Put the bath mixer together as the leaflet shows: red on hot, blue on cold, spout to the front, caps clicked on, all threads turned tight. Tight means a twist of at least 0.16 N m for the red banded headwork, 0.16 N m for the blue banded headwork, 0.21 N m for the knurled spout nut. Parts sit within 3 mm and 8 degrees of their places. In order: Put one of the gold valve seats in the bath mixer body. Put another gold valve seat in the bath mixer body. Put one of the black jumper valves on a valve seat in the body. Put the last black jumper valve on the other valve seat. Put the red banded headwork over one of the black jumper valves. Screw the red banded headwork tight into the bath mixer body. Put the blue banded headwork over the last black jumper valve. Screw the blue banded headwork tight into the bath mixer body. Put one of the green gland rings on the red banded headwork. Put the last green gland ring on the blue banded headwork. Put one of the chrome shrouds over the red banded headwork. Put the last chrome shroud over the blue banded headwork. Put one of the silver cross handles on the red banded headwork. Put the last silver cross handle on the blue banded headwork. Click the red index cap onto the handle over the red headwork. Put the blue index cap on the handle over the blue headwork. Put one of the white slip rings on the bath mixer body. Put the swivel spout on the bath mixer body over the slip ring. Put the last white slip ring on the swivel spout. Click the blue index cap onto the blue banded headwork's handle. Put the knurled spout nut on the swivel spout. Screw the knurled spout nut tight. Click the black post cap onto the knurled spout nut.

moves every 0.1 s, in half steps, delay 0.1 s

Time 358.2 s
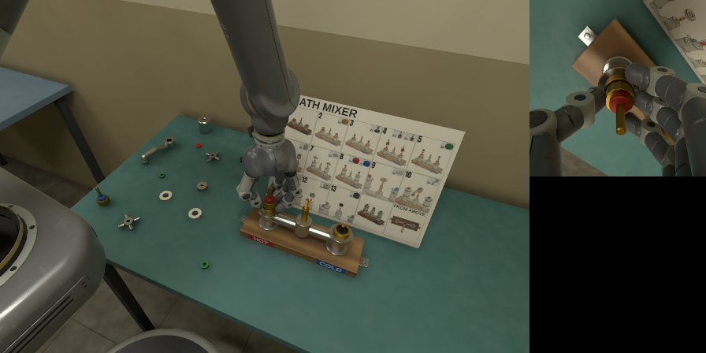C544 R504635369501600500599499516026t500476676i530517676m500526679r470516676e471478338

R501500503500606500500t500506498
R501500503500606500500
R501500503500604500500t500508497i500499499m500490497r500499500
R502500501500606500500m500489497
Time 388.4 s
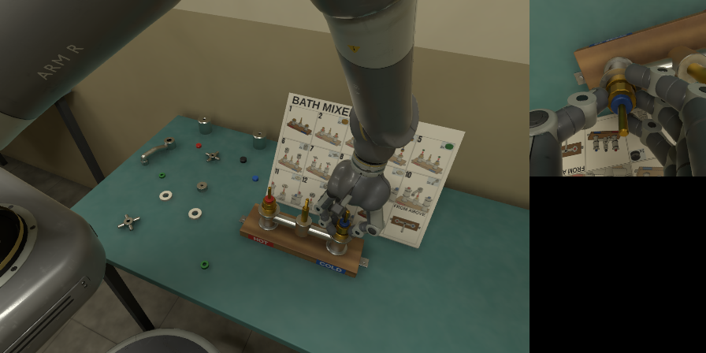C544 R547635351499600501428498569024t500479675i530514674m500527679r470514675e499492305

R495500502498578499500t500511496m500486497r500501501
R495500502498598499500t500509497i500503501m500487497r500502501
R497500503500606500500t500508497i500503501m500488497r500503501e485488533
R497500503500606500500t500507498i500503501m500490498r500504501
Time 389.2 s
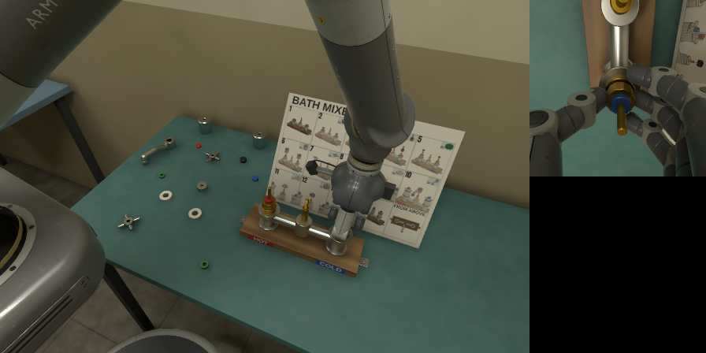C544 R546635351501600501562499578026t500477676i530518677m500526679r470518677e492488321

R499500502500606500500t500508497
R501500503500606500500t500509497m500490497r500499500
R501500503498604499500i500499500
R502500501498606499500t500510497m500489497r500498500
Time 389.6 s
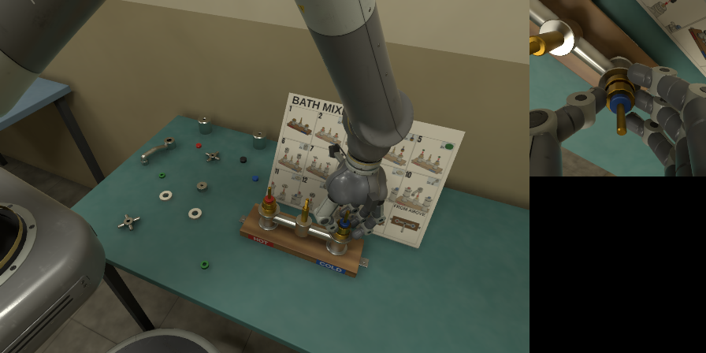C544 R546635351501600501598499517026t500477675i530518677m500526679r470519677e488488328

R502500501500606500500
R502500501500606500500
R502500501500606500500t500509497
R503500499500604500500m500490498e482514538
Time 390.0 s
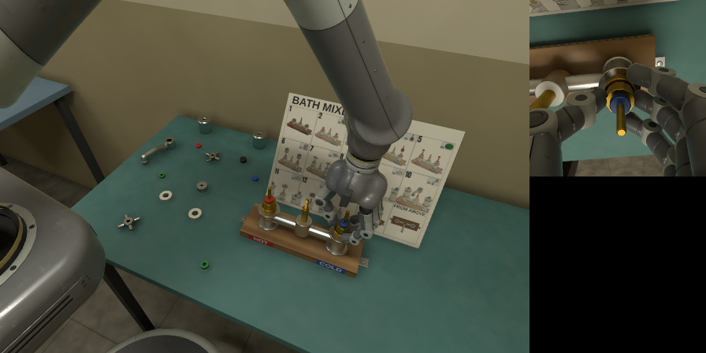C544 R546635352501600499572499431025t500477676i530517677m500526679r470517676e482490341

R503500499500606500500t500508497r500501500
R503502499498606499500i500501500
R503502499498606499500t500507497m500491497
R503500499500606500500t500507498
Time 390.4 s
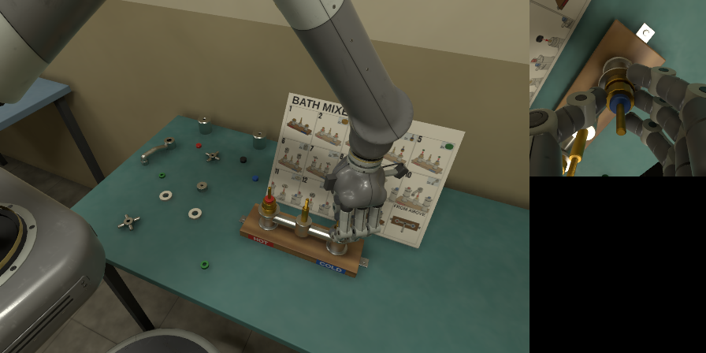C544 R547635352500600499509499400025t500477676i530517677m500526679r470518677e479494348

R501502496500606500500e484524534
R501500496500602500500t500508497
R501500498500584500500t500509497i500499500m500490498
R501500498500562500500
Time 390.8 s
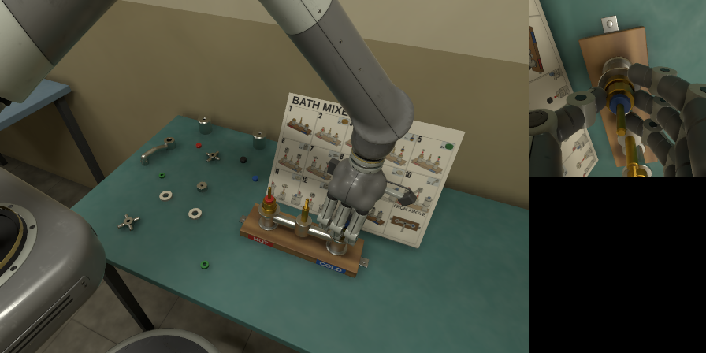C544 R547635352499600499433499426025t500477676i530518677m500526679r470518677e475499357

R501500498500534500500r500499500
Rm500489497
hold
Rt500507498m500490497
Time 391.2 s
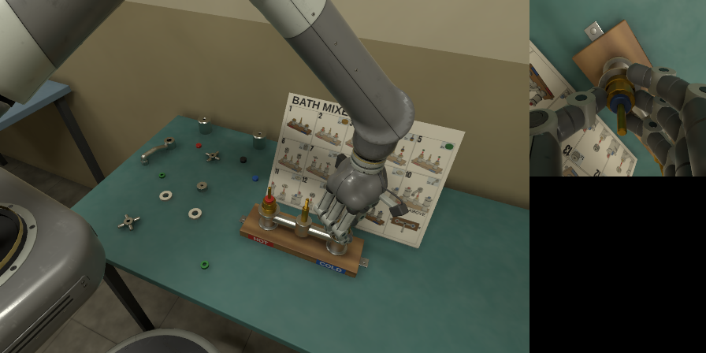C544 R547635352499600500414499449025t500477675i530517677m500526679r470518677e473501360

Rt500505498m500492498r500501500
Rt500502499m500497499r500501500
Rt500499500i500501500m500501500
Rt500498500i500503500m500502500r500502500
Rt500497500i500504500m500503500r500504500
Rt500496500i500505500m500504500r500505500
Rt500493500i500509501m500505500r500509501
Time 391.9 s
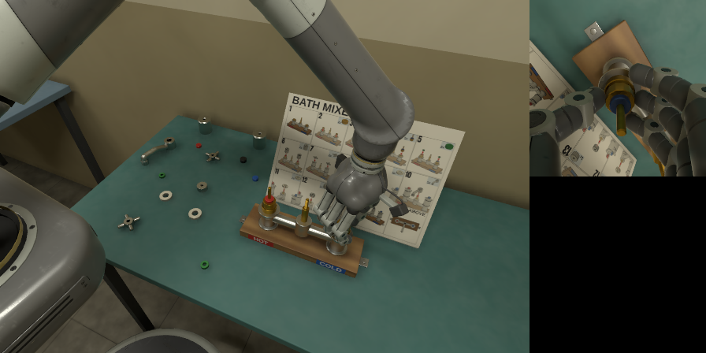C544 R547635351499600500414499449032t500474676i530521677m500529679r470521677e473501360

Ri500508501m500501499r500508501
Rr500506501
Ri500504501
R500500500500496500500r500502501
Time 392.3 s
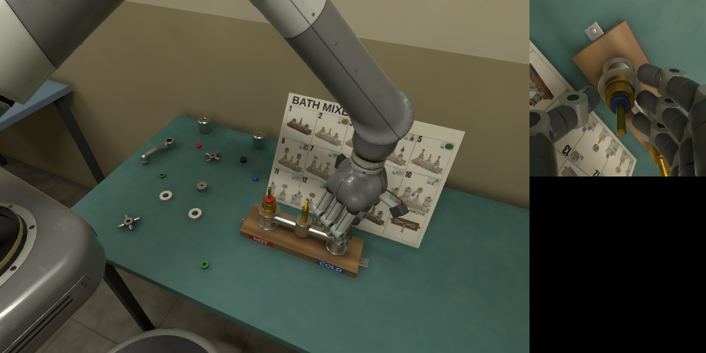C544 R547635351499600500414499449039t500468676i530529678m500530678r470529678e473501360

R500500500500474500500
R500500500500448500500
R497500501500424500500
R497500501500404500500
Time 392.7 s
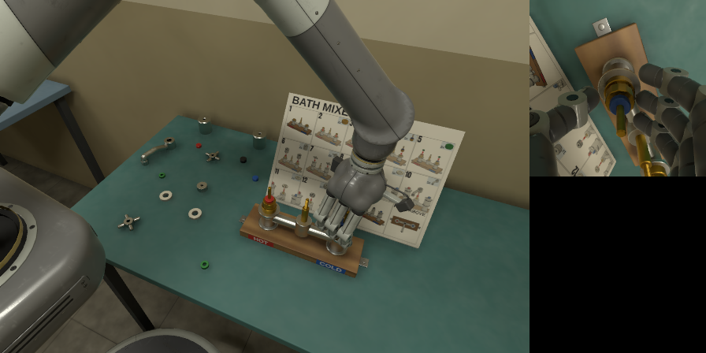C544 R547635352499600499439499421039t500468676i530530678m500530678r470530678e475499356

R497498501500394500500
R498498499500394500500
R498500499500394500500
R498500499500394500500
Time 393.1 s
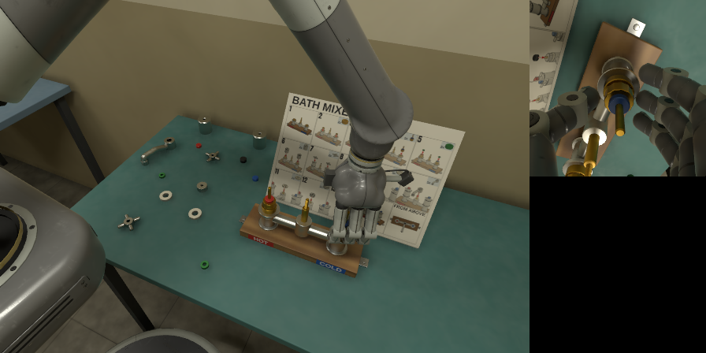C544 R546635352500600499518499402039t500468676i530530678m500530678r470530678e479493347

R498500499500394500500
R496500499500394500500
R498498499500394500500
R499500497500396500500e525488448
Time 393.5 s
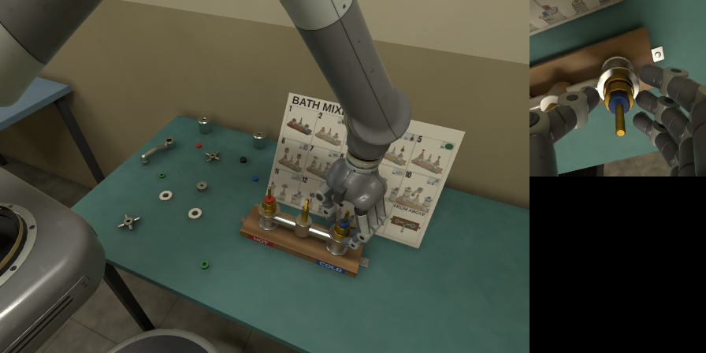C544 R546635352502600499585498447039t500468676i530530678m500530678r470530678e484490338

R499500497501396503500
R499498497501394503500
R501500498500394500500
R501500498500394500500
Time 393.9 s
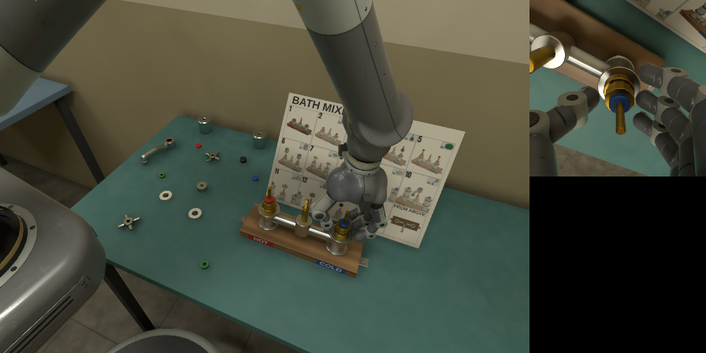C544 R546635351501600500596499527039t500468676i530530678m500530678r470530678e489488327

R501500498500396500500
R501500496500396500500
R501500498500396500500
R502500501500394500500
